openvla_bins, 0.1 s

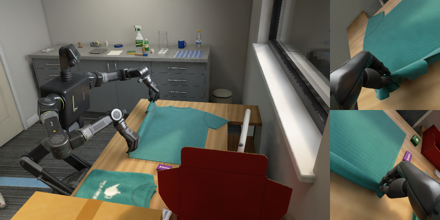R -188 213 1436, -11 87 48, 96 21 -16, 0, tips 15 39 125, 21 53 126, 1 50 126, -13 47 121, -27 49 109. L -82 -69 1834, -10 87 48, -97 -20 16, 0, tips 15 -38 125, 22 -50 126, 2 -47 125, -12 -47 122, -27 -49 110. Base. Camera 879, -4 -89 -45

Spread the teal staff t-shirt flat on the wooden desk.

130 128 128 129 127 130 0 128 128 128 128 128 128 128 128 128 128 128 128 128 128 128 133 127 126 128 127 130 1 128 128 128 128 128 128 128 128 128 128 128 128 128 128 128 128 128 128
